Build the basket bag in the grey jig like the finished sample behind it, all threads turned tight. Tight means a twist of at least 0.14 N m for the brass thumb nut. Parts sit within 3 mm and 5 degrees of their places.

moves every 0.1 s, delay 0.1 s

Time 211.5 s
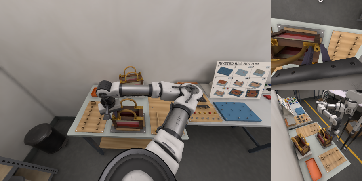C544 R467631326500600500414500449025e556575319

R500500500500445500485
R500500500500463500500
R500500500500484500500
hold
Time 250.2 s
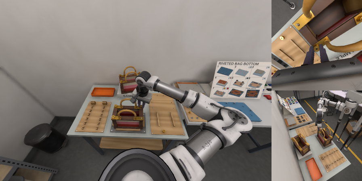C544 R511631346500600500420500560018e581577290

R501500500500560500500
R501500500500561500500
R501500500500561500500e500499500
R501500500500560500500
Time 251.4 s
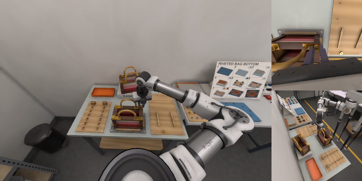C544 R511632346500600500600500509018e581576290

R501500500499560500500
R501500500499560500500e500498500
R501500500500560500500
R501500500500560500500e500501500
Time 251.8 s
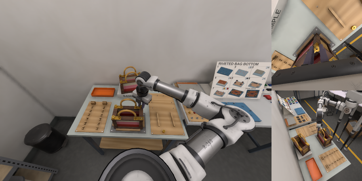C544 R511631346500600500573500432018e581575290

R501501500500560500500
R501501500500556500510
R501501500500537500507
R501500500500512500500
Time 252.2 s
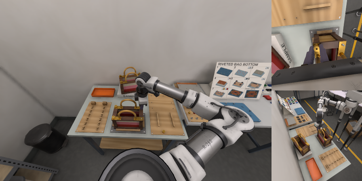C544 R511633346500600500500500400018e581576290

R501500500500480500500
R499500500500456500500
R499500500500443500500
R500500500500441500500
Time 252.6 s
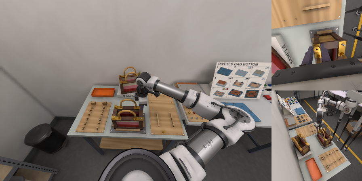C544 R511633346500600500516500401025e581575290

R500500500500440499500e501505500
R500500500500440499500
R499500500500440500500
R500500500500441500500
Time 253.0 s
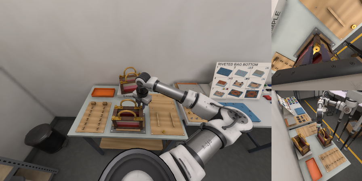C544 R511633346501600500589499455025e581577290

R500500500500441500500
R500500500500441500500e500505500
R500500500500441500500
R500500500500441500500
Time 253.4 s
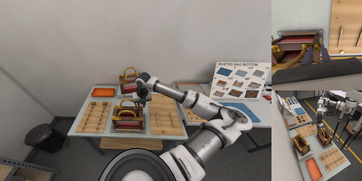C544 R511633346500600500597500526025e581577290

R500499500500441500500
R500500500500440500500
R500500500500440500500
R500501500500441500500
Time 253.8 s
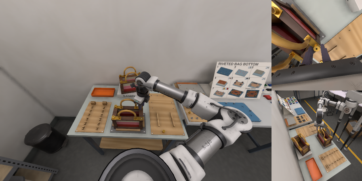C544 R511632346500600500546500589025e581577290

R500500500500441500500
R500500500500441500500e501504500
R500500500500441499500
R500500500500441499500
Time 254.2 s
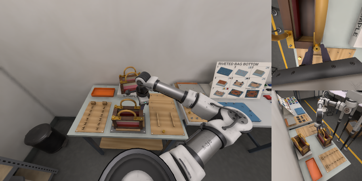C544 R511632346500600500456500590025e581578290

R500500500500440500500
R500500500500440500500
R500500500500441500500
R500500500500441499500e501502500
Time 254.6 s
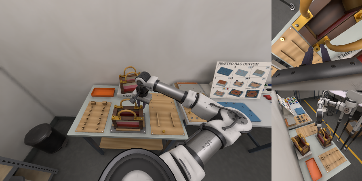C544 R511632346500600500407500537025e581577290

R500500500500441499500
R500500500500444500485
R500500500500463500500
R500500500500484500500
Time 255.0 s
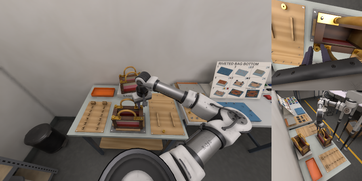C544 R511632346500600501409501457025e581578290

hold
hold
hold
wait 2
R501500501500523500500
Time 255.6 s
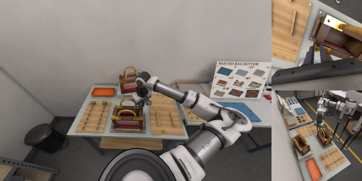C544 R511632346500600501416501445018e581578290

R501500501500547500500e501501502
R501500501500559500500
R501500501500560500500
R501500500500560500500
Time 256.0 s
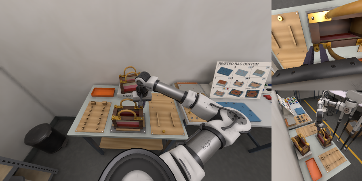C544 R511632346500600500400500503018e581578290

R501500500501560500500e501500499
R501500500501560500500
R501500500500560501500
R501500500500560501500
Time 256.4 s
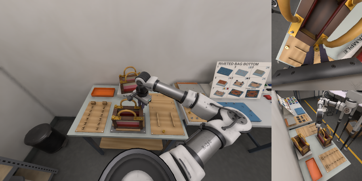C544 R511632346500600500444500583018e581577290

R501500500500560500500e500501501
R501500500500560500500
R501500500501560500500
R501501500501560500500
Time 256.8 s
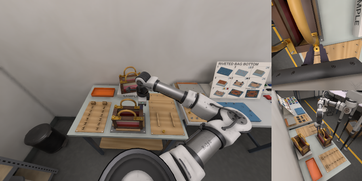C544 R511632346500600500513500599018e581578290

R501501500500560500500e500500500
R501501500500560500500
R501501500500560500500
R501501500500560500500
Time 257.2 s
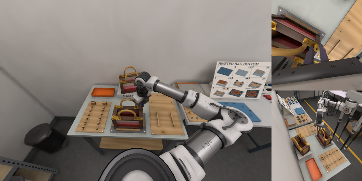C544 R511632346501600500588499548018e581576290

R501501500500560500500e500502501
R501501500500560501500
R501501500500560501500
R501501500500559500500
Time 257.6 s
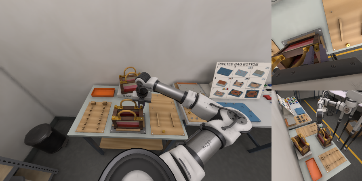C544 R511633346500600500594500467018e581577290

R501501500500559500500
R501501500500560500500
R501501500500560500500e500500500
R501501500500560500500
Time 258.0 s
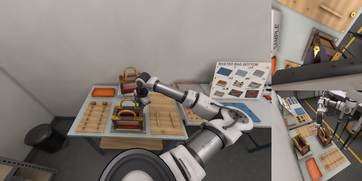C544 R511633346500600500539500408018e581576290

R501501500500556500510
R501501500500537500507
R501501500500512500500
R501501500500480500500
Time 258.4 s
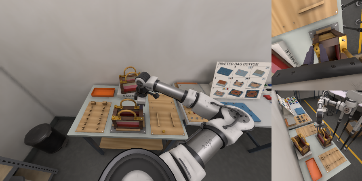C544 R511632346501600500487500401018e581575290

R500500500500456500500e500505500
R500500500500443500500
R500500500500441499500
R500500500500441499500
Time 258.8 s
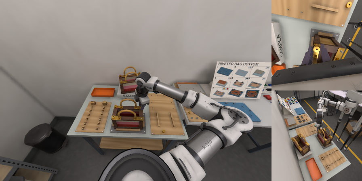C544 R511633346500600500546500411025e581577290

R500500500500440500500
R500500500500440500500
R500500500500441500500e500504500
R500500500500441499500
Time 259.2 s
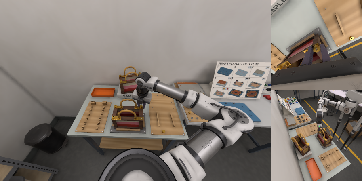C544 R511633346500600501597500474025e581576290

R500500500500441499500
R500500500500440500500
R500500500500440500500
R500500500500441500500e500503500
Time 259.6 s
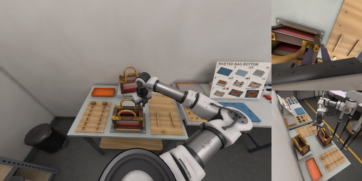C544 R511633346500600501578499563025e581577290

R500500500500441499500
R500500500500440500500
R500500500500440500500
R500500500499441500500e500503501
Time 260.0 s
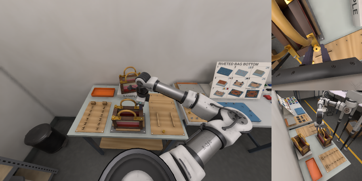C544 R511633346500600501505499600025e581577290

R500500500500441499500
R500500500500441499500
R500500500500440500500
R500500500499440500500
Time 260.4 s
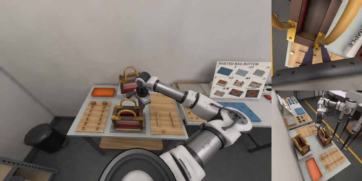C544 R511632346501600501438500578025e581577290

R500500500500441500500
R500500500500441500500e500502500
R500500500500441500500
R500500500500440499500
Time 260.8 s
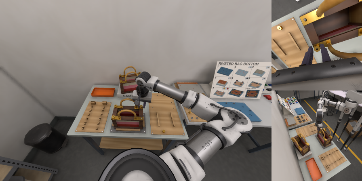C544 R511632346500600500400500506025e581577290

R500500500500444499485
R500500500500463500500
R500500500500484500500
hold
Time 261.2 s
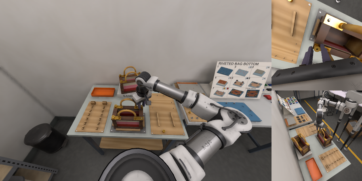C544 R511632346500600500417500445019e581578290

hold
hold
hold
R501500500500524500500e500502501
R501500500500547500500
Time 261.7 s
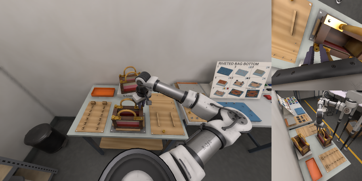C544 R511632346500600500416500446018e581578290

R501500500500559500500
R501500500500560500500e500500501
R501500500500561500500
R501500500500561500500
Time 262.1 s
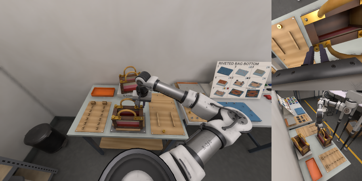C544 R511632346500600500406500533018e581578290

R501500500500560500500
R501500500500560500500e501501500
R501500500500560500500
R501500500500561500500
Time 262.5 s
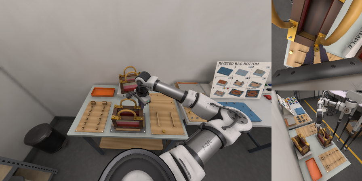C544 R511632346500600500452500588018e581577290

R501500500500561500500
R501500500500560500500e501500500
R501500500500560500500
R501501500500560500500
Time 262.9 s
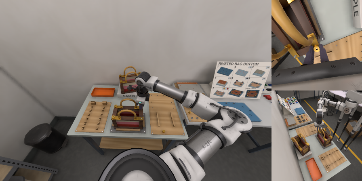C544 R511633346500600500542500591018e581578290

R501501500500560500500
R501501500500560500500e500501500
R501501500500561500500
R501501500500561500500
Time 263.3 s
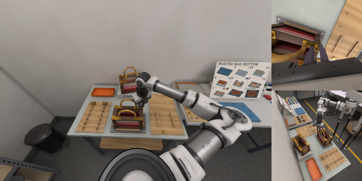C544 R511633346500600500596500529018e581577290

R501501500500560500500
R501501500500560500500e500501500
R501501500500560500500
R501501500500560500500
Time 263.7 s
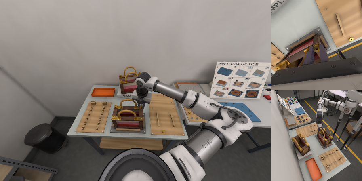C544 R511633346500600500586500449018e581577290

R501501500500560500500
R501501500500561500500
R501501500500561500500e500501500
R501501500500556500510
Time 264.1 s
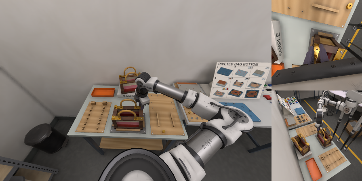C544 R511633346500600500529500404018e581576290

R501501500500537500507
R501501500500512500500
R500500500500481500500
R500500500500457500500
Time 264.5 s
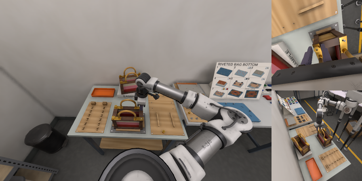C544 R511634346500600500490500400028e581577290

R500500500500445500500
R500500500500443500500e500504500
R500499500500442500500
R499500500500442500500
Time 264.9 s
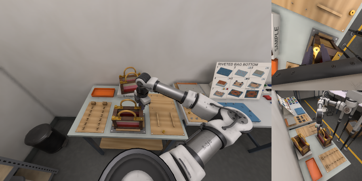C544 R511633346500600500569500427025e581577290

R500499500500442500500
R500500500500442500500
R500500500500442500500
R500500500500442500500e500505501
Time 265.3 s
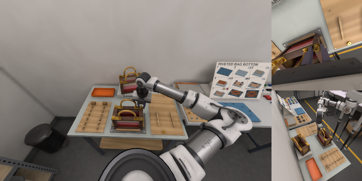C544 R511633346500600500600500500025e581577290

R500500500500443500500
R500500500500443500500
R500500500500442500500
R500500500500442500500
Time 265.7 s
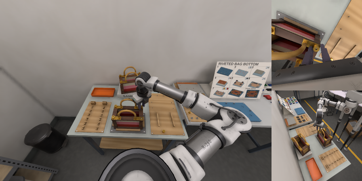C544 R511633346501600500576500565025e581578290

R500500500500442500500
R500500500500442500500
R500500500500442500500
R500500500500442500500e501503500
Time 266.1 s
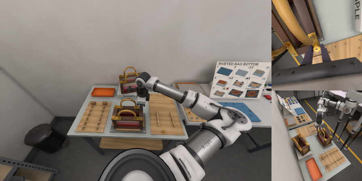C544 R511633346501600500494500600025e581577290

R500500500500442500500
R500500500500443500500
R500499500500443500500
R500500500500442500500
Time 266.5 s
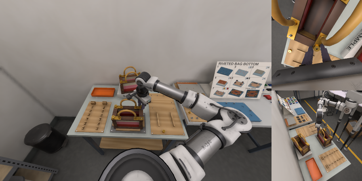C544 R511632346500600500424500565025e581578290

R500500500500442500500e500503500
R500500500500446500485
R500500500500464500500
hold
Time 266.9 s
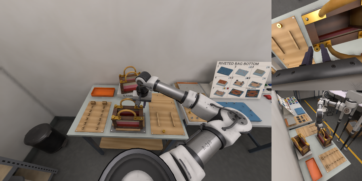C544 R511632346500600500400500500025e581578290

R500500500500497500500
hold
hold
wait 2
R501500500500523500500
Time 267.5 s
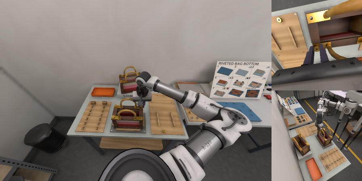C544 R511632346500600500400500497018e581578290

R501500500499546500500
R501500500499558500500e500500501
R501500500500559500500
R501500500500559500500
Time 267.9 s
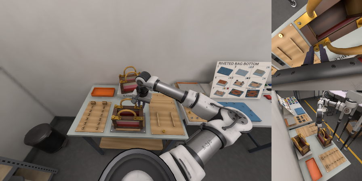C544 R511632346500600500411500545018e581577290

R501500500500560500500e500499501
R501500500500560500500
R501500500500559500500
R501500500500559500500e500499500
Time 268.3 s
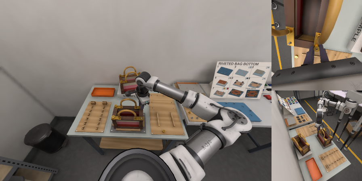C544 R511632346500600500472500596018e581578290

R501500500500559500500
R501500500500560500500
R501500500500560500500e500500500
R501500500500559500500
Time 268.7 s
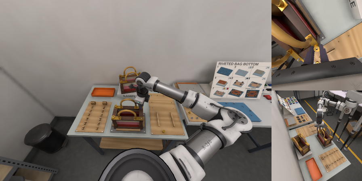C544 R511633346500600500551500586018e581577290

R501500500500557500500
R501500500500546500500
R501500500500534500500
R501500500500526500500
